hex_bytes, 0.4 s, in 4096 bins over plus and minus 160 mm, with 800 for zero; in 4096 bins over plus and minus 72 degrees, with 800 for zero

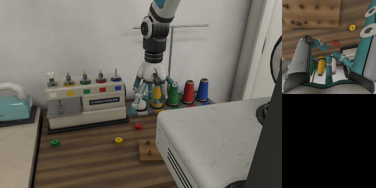R 45 371 708, 0 100 0, -64 0 77, 22, tips 0 -19 132, 112 -37 129, 11 15 133, -11 16 132, -113 -37 129. Base. Camera 524, 1 44 90, 100 -2 0

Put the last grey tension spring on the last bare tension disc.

5B548DA168007FF77CDC6800800800800800800800800800800800800800800800800800800
